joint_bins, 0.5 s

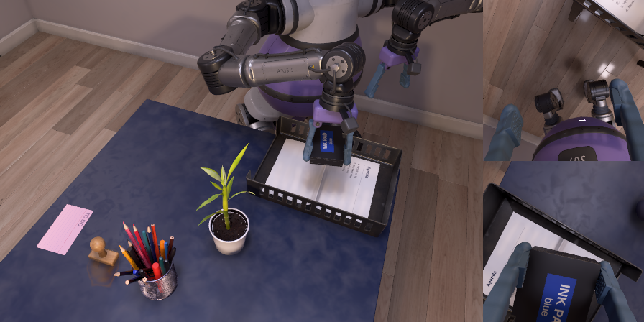R joints 97 41 -71 78 74 -107 64, 603 -323 173, 25 -15 -96, -51 -86 0, 72. L joints 111 6 -88 84 -70 96 -101, 439 -32 158, 0 0 -100, 0 -100 0, 100. Torso joints 22. Camera 1072 -725 807, -62 26 -74, 39 92 0

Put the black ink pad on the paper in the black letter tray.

106 136 104 168 125 145 210 148 127 128 127 129 127 127 128 255 130
